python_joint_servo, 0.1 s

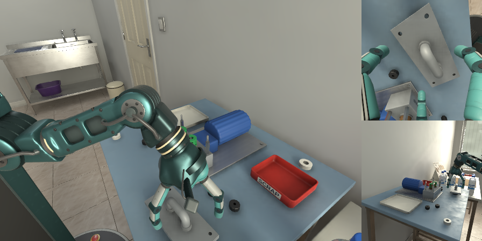R joints -20 12 98 -15 -72 -158, 492 124 64, 0 0 -100, -100 4 0, 130, tips 0 -73 152, 63 37 153, -63 37 153. Torso joints 781. Base. Camera 591 -112 435, -32 79 -52, 94 33 -6
arm.servo_j([-0.356, 0.212, 1.704, -0.262, -1.265, -2.756])
arm.gripper.move(0.130)
arm.move_thumb(0.000, -0.073, 0.152)
arm.move_index(0.063, 0.037, 0.153)
arm.move_middle(-0.063, 0.037, 0.153)
torso.move(0.781)
base.move(0.000, 0.000, 0.000)

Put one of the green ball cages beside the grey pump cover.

arm.servo_j([-0.356, 0.217, 1.727, -0.260, -1.293, -2.763])
arm.gripper.move(0.120)
arm.move_thumb(0.000, -0.066, 0.152)
arm.move_index(0.057, 0.033, 0.153)
arm.move_middle(-0.056, 0.033, 0.153)
